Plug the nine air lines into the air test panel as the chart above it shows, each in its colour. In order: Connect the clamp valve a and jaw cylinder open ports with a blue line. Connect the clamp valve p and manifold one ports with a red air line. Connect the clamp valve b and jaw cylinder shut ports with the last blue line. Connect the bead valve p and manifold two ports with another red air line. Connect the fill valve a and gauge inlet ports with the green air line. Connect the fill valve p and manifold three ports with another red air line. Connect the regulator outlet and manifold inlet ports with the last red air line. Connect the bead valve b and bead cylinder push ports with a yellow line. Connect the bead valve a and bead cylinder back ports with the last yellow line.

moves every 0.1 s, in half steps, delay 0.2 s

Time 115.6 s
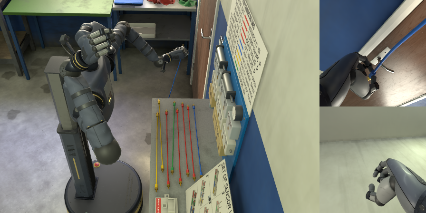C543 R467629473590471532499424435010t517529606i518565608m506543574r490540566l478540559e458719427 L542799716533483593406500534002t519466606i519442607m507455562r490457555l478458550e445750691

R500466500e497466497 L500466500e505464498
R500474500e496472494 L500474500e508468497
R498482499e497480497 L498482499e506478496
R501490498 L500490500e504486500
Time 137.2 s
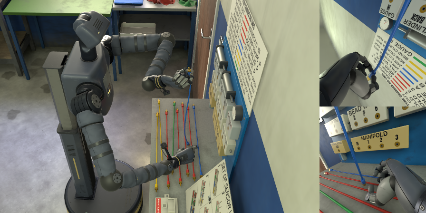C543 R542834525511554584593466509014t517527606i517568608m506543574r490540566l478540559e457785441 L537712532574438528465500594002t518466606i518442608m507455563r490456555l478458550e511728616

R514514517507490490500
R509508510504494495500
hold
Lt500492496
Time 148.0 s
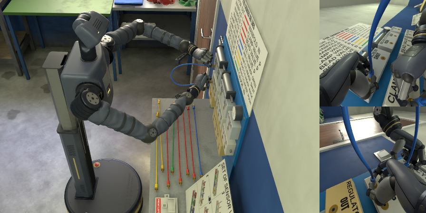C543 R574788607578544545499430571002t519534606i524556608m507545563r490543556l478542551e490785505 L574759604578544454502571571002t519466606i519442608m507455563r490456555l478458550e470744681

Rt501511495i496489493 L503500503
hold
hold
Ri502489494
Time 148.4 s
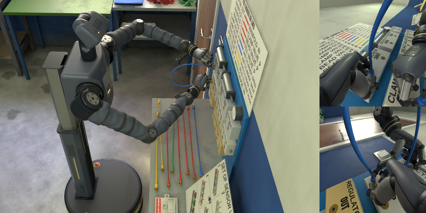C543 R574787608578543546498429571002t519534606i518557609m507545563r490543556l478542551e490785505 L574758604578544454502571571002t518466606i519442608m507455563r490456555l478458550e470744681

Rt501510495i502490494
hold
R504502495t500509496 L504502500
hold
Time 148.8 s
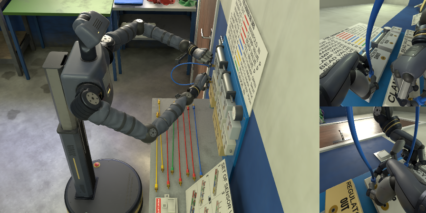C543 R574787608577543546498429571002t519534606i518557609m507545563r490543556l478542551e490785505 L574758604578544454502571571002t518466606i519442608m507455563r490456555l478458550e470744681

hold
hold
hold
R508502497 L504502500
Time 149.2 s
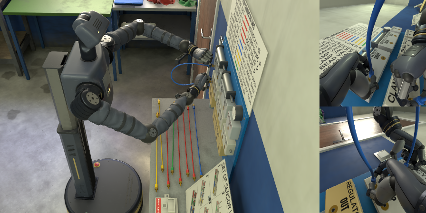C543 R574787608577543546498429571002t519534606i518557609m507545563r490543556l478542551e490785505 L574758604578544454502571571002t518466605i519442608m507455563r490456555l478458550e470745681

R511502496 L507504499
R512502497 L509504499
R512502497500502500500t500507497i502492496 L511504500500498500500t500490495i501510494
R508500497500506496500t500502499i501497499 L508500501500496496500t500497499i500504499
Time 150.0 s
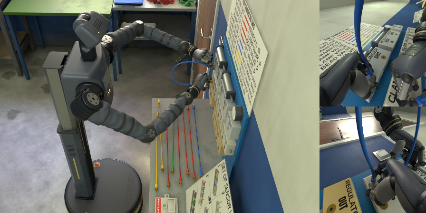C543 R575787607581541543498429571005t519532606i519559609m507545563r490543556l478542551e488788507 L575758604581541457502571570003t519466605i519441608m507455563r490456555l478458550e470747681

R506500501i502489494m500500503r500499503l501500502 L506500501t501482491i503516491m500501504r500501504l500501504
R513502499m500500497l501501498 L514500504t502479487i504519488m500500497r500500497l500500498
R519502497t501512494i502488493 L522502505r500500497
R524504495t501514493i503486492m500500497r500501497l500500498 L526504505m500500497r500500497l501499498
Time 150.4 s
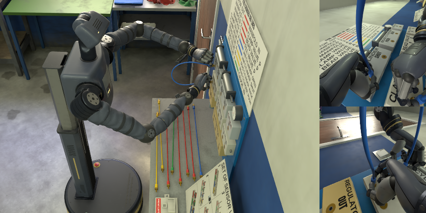C543 R575787608581541543498429571002t518533606i518558609m507544569r490541561l479540555e488787508 L575758604581540457503571571002t519466606i519442607m507457569r490459561l479460556e470747681

R530504496t501516492i504484490m500500497l500500498 L531506505m500500497r500499497l501499498
R533506495t500518490i504483489m500500497r500501497 L535506504i503518489m500500497l500499498
R534506493t499519490i504482488m500501498r500501497l500501498 L537508505
Rt498521488i504480486m500501498 L536508507m500499498r499499498l500499498
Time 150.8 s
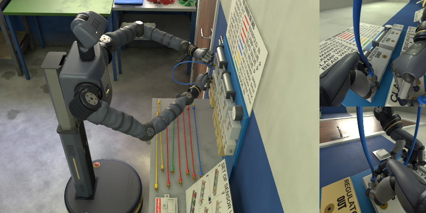C543 R576787608581540543497429571002t522534606i518557608m507543565r490542558l479540553e488787510 L576758604581539457503571571002t522466606i519443606m507457565r491458558l479459553e472747680

R529508493r500501498 L532510507
R520506493m500501499l500501499 L524508506
R508506497 L514506504
R501504498 L506506502
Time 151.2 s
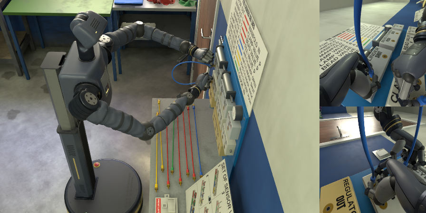C543 R576786607581540543497429571002t523534606i519557608m507545563r490543556l478541551e488787509 L576757604581539457503571571002t523466606i520443605m507456563r490458556l478458551e472747680

R498504499 L502504501
R498502499 L502504501
R498502499 L502504501
L504504502
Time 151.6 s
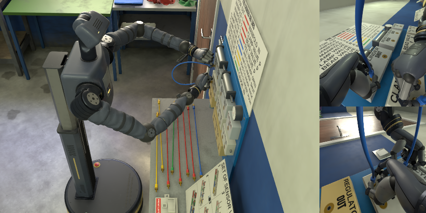C543 R576787607581541542498429571002t522535606i519558609m507545563r490543556l478542551e488787508 L576758604581540457503571571002t522466607i519443606m507456563r490458556l478458551e470747681

hold
hold
R500500500 L503506499
hold
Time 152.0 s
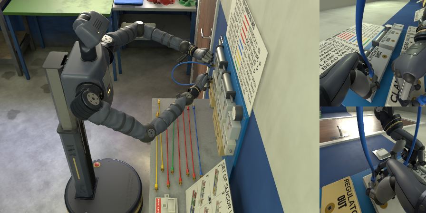C543 R576787607581541542498429571002t521535606i519558609m507545563r490543556l478542551e488787508 L575758604581540457503571571002t522466607i519443606m507456563r490458556l478458551e470747681

L505506498
Rt500516490i503482487m500500499 L507506499
Rt500512493i502486490 L509506499
Rt500510495i502488493 Lt500483490i502514492m500499500
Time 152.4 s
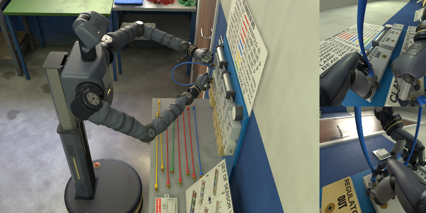C543 R576787607581541542498430571002t520535606i519558609m507545563r490543556l478542551e488787508 L576758604581540457503571571002t521466607i519443606m507456563r490458556l478458551e470747681

Rt500504498i500496498m500500501 Lt500494497i501505498m500499500
R500500500t500499500i499501500m500500501 L509504499t500501500i500499500m500501500
Rt500498500i498503500 Lt500502500i500498500m500501500
Rt500497500i499504500 Lt500504501i499496501
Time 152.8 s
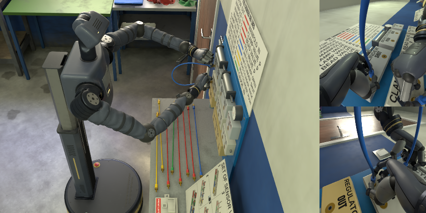C543 R575787607581541543498429571003t520534607i519558609m507545563r490543556l478542551e488787508 L576758604581540457503571571003t521466607i520443606m507455563r490458556l478458551e471748680

Rt500496500i499504500
Lt500502500
R502502501
R502502501i500502500m500500501r500500501l500500501 L504502502i500496503
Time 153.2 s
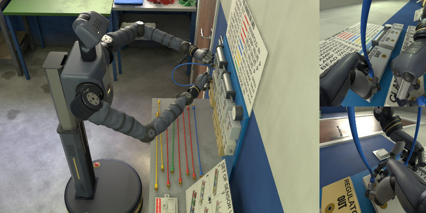C543 R575787607581541543498429571009t520530607i518563610m507545563r490543556l478542551e488787508 L576758604581540457503571571007t521470608i519441605m507456563r490458556l478458551e471748680

R498502499t499502500i500501499m500499505r500498504l500498504 L498500504
R496500500t498502500i500500499m500500506r500499504l500499503 L491498505i499496503
R496500498m500500506r500498507l501499504 L491498501t499499500m500500503r500501502l500501501
Rt498504499i500494499m499499507r500499507l501498506 Lt496495499i499504500m499500511r500502510l500503508
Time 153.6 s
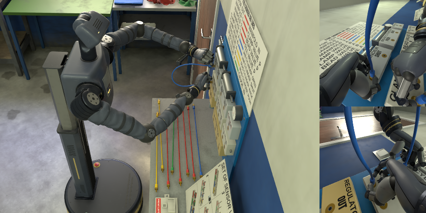C543 R575787607581541543498429571009t520530607i518564609m507544567r490541559l478541553e488787507 L576758604581540457502571571009t521470607i519438608m507456563r490458556l478458551e470747681

Rt499500499i500494499 Lt496494499
R504500500i500494499 L503500499i500505500
R512502498i501495500 L511502500t499501499
R516502498i501495500 L517502501t501495496i501507496m500500499r500500499l501499500
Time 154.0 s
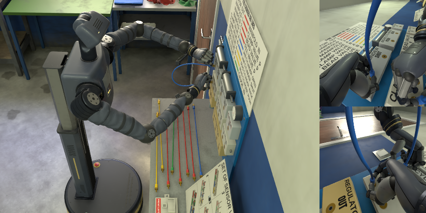C543 R575787607581541543498429571005t518531606i518559608m506543573r490540566l479539559e488787507 L575758604581540457502571571003t518466607i518440608m506456573r490460565l478462559e470747681

R519502497t500503499i500497498 L519504502t502487492i503513491m500500497r500500497l501499498
R519504495t501511495i502491493m500500498r500500498l500501498 L519502502t503480489i504518488
R519504495t502518491i503484488m501500497r500500497l501500497 L522504501t502481490m500500497r500500497l501500497
R518504495t502519490i504482487l501501497 L522504499i500519488m501500497r500500497l501500498
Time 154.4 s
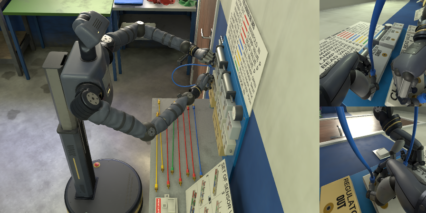C543 R578787607581541543498429571003t518532606i519557608m506543573r490540566l478539559e488786509 L577758605581540457503571571002t518466605i522441607m506456571r490460564l479461557e472747680

R517504496t501519490i503480487m500500497r500500497l501501497 Lt502481490m501500497l501500498
R517506496m500500497r500500497 Lm500500497r500500497l500500498
Rm500500497l500500498
Rm500500497r500500497l500500498 L520506500m500500497r500499497l500500498
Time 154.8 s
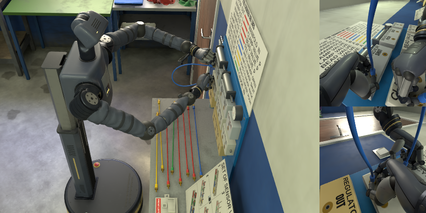C543 R578787607581540543498429571002t519533606i519558608m506543569r490540562l479540555e488786510 L578758605581540457503571571002t519466605i519441608m507456568r490460561l479461555e473747679

hold
Rm500500497r500501497l500501498 Lm500500497r500499498l500499498
L517506501
Lm500499498r500499498
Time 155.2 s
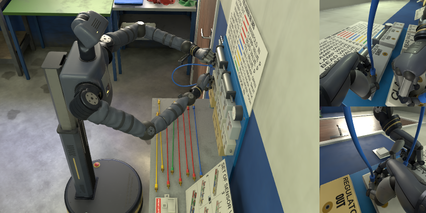C543 R578787607581540543498429571002t519533606i519558608m506543566r490541559l479540553e488786510 L578758605581540457503571571002t519466606i519442607m507456565r490459558l479460553e473747679

Rm500501498r500501498l500501499
R517506496500502500500 L516508503r500499499l500499499
R521506496 L518508503500498500500
R523506497501504498500t500518489m500501499r499501499 L523508503500496500500
R524506495499504497500 L524508504501494498500
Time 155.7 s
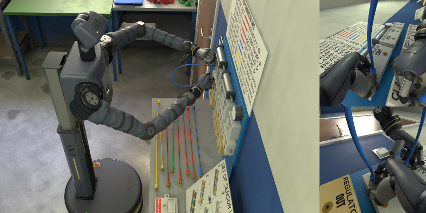C543 R578787607581540543498429571002t519534606i519557608m506544563r490542556l478542551e488786511 L578758605581539457503571571003t519466606i519442607m507455563r490458556l478459551e473748679

R526508496499504497500 L526508505
hold
Rt499518490i504482490
R524508495
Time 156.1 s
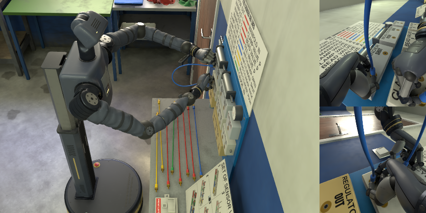C543 R579787607583538541497429571001t520534605i519556606m506545563r490542556l478542551e486788513 L579758605583538459503571571002t520466605i519442607m507455563r490458556l478459551e473749679

L524508504
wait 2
R506504496499498506500t499512494i502488494 L506506502500502504500t500487494i502513493
R490502498501496509500t500503499i501497499 L491504501499504506500t500497499i500503499
R482502501t501499499i500500499 L481502498t501501500i501499500
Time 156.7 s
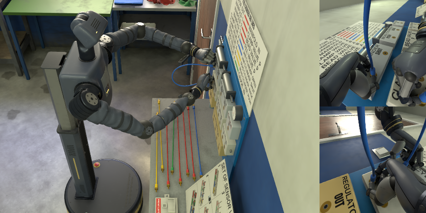C543 R579787607583538541497429571001t519534605i519557607m506545563r490542556l478542551e487787512 L579758605583538459503571571002t519466606i519442607m507455563r490458556l478459551e473748679

R472500503t501497501i497501499 L473500497t501503500i500498500
R466498503t501495501i498501498 L467498497t501504500i500497499
R467498501t501500500i500498499 L468496499t500500499i500501499
R478500501t501498499i500501499 L477498499t500501500i500499500
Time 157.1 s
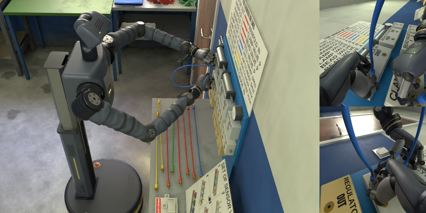C543 R575787607581541542499429571005t519532606i519559608m506545563r490543556l478542551e487788507 L576758604581540458502571571005t519468606i519440608m507455563r490458556l478459551e469748681

R487500501 L487502499i500498500m500500501r500500501l500500501
R494500499t499499499i499504500m500499504r500498502l500499502 L496502500t499501500m500501505r500500503l500500503
Rt498501500m500498507r500498506l500499503 Li499498500m500502507r500501503l500501503
Ri500503501m500498507r500500505l501497504 L498498499t498500500m500502508r500502507l501502506
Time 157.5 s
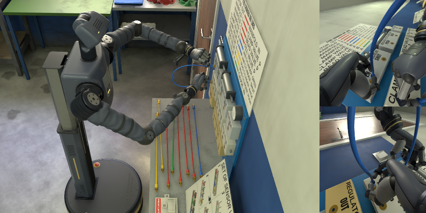C543 R571787607581541542499429571008t520530606i519560606m506545563r490542556l478542551e486789505 L571758604581540458502571571007t519469606i519438607m507455563r490458557l478459551e466748683

Rt498503501i500497501m500500508r500499508l501498507 Lt499496501i500504501m500500507r500502507l501502506
Rt499505501
Ri500496500 Lt500496500i501505500
Rt500501499i500499499r500500501 Lt500497500i500504500l500500501
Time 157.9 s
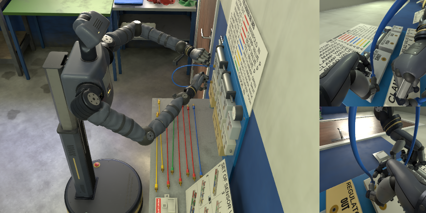C543 R571787607581541543498429571005t518532606i518561608m506543572r490540564l479539557e486790505 L571758604581540457502571571005t518468606i518439608m507457573r490460564l479461558e466748683

Rt500506496i501494496m500500499r500501498l500501499 Lt500499498i500504498l501500500
Rt502513492i503488493m500500497r500500497l501500497 Lt500498498i500504498m500500498r500499499l500500499
Rt502518489i503484490r500500497l501500497 Lt500497498i501504498m500500497r500499498l500500498
Rt503519489i503485491m500500497r500500497l501501497 Lt500496499i501504499r500500497l500500498
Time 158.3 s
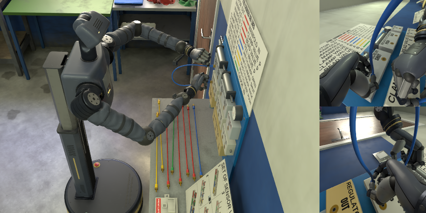C543 R571787607581541543499429571000t518535605i519557606m507544573r490540565l478539559e486790505 L571758604581540457502571571000t518464606i519444607m507457574r490460566l479461559e466748683

Rt502517491i501487493m500500497r500500497l501501497 Lt500496499i501504499m500500497r500500497l500500498
Rt501514493i501489495m500500497r500500497 Lt500495498i501505498m500500497l500499498
Rt501511495i501492497m500500497r500500497l500500498 L500500500t500494497i501506497m500500497r500499498l500499498
R506498502m500500497r500501497l500500498 L506500501t500493497i501506497m500500497r500499497l501499498
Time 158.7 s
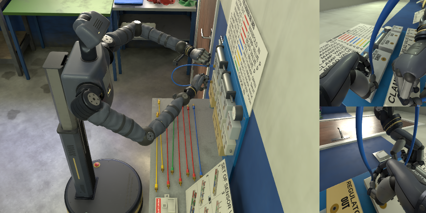C543 R571787607581541542499429571000t518537605i519554606m507544569r490540561l479540555e486790505 L571758604581540457502571571000t518463605i519446607m507456570r490460562l479461557e466748683

R513500501t501507497i501496498m500500497l500500498 L513502501m500500497l501499498
R520500500t500502500i500500501m500500497r500501497l500501498 L516502503t500495498i500504498m500500497r499500497l500499498
R524500500m500501499r500502499l500501499 L520504504t500497499i500503499m500500497r499499497l500500498
R528504497t500504498i500499500m500500501r500501501l500500501 L525506502t499498500m500499498l500500498
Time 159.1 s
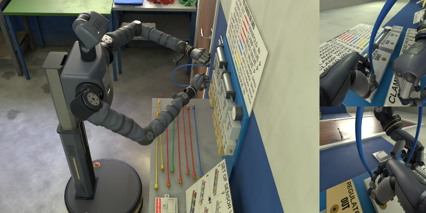C543 R571787607581541543498429570000t518536606i519554606m507544566r490541558l479540553e486789506 L571758604581540457502571570000t519462605i520446607m507456566r490459560l479459554e467748682

R529506493t500507497i500498501 L528508501
R529508493t500509496i500498501m499500500r499500500l500500501 L526508500
Rt500511495i500496500m500501499l500501499
Rt500512494i500495500m500501498r500501498 L523506501
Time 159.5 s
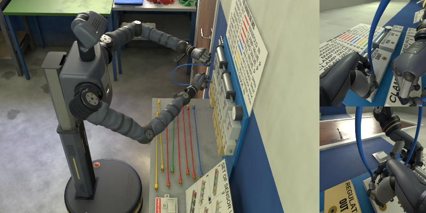C543 R572786608581540544497429570000t518533608i519553604m507544566r490542559l478540553e487789507 L572758604581540457503571570000t519463604i519446606m507456564r490458557l478459552e469748682

Ri501495500r500501498l500501498
Rm500500498 Lt499497500
Ll500499500
Lr500499499l500499499
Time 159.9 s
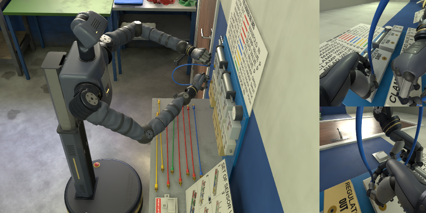C543 R572786608581540543497429570000t518533608i520552604m507545564r490543557l478542551e487789507 L572758604581540457503571570000t519463604i519446606m507456564r490458557l478459552e469748682

Lm500500499
Rt501511495i500497500 Lt499496500i500504499
R519506495t500510495
Ri499498501 L523506503
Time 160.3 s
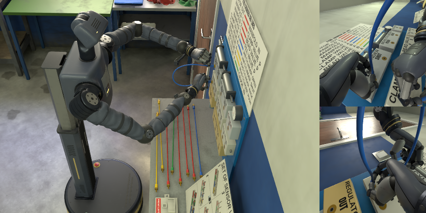C543 R573787607581540543498429570000t518534608i520552604m506545563r490543556l478542551e487789507 L572758604581540457503571570000t519463604i519446606m507455564r490457556l478458551e469748682

R521506496t500509496i499499501 L524506504
R526506496t500508496 L529508504m500499500
R528508495 L533508505
R531508494 L534508506
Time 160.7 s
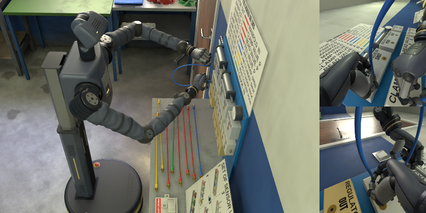C543 R573787607581540543498429570000t518534608i520552604m507545563r490543556l478542551e487789507 L572758604581540457503571570000t519463604i519446606m507456563r490457556l478458551e469748681

R531508494t500510495i500498501 Lt500495500
R532508492i500497501 L535508504i501505499
R525508493t501512494 L529508504
R512506497i501496500 L514506502t500494500
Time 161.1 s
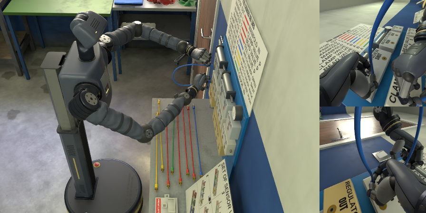C543 R573787607581540543497429570000t518533608i520552604m507545563r490543556l478542551e487788508 L572758604581540457503571570000t519463604i519446606m507455563r490457556l478458551e469748681

R501504498 L504504500t499494499
R494502499t501511495 L496502498
R490500502t501509495i500497500 L494502499t499496499i500504498
Rt500507496i499498500 L496500498t500499500i500501499
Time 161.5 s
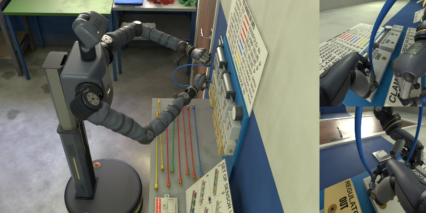C543 R572787607581541542499429571000t518535608i520553606m507545563r490543556l478542551e486789506 L572758604581540457502571570000t518462605i519446607m507455563r490457556l478458551e467748682

Rt500503498i499501501m500500501 Li500501500m500501502r500501502l501501501
Rm500499504r500499503l501499503 Lm500501504r500501503l501501503
Rt500503499i499502501m500499511r500497510l501497509 Lt499500500m500501505r500501504l501502504
Ri499502500 Lm500501505r500501504l500501504
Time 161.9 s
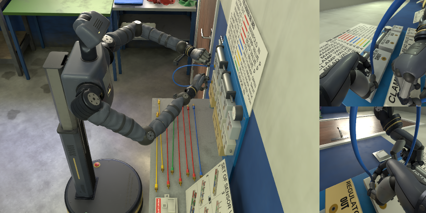C543 R571787607581541542499429571000t517535608i519555608m507544564r490543557l478541551e486789505 L571758604581540457502571571000t518463606i519445608m507456565r490458558l479459552e467748683

Rt501504498 Li500501499m500501504r500501504
Rt501505498i500501500 Lt500499500m500500503l500500502
Rt501505497 Lm500500502
Rt501505497 Lr500500501l501500501
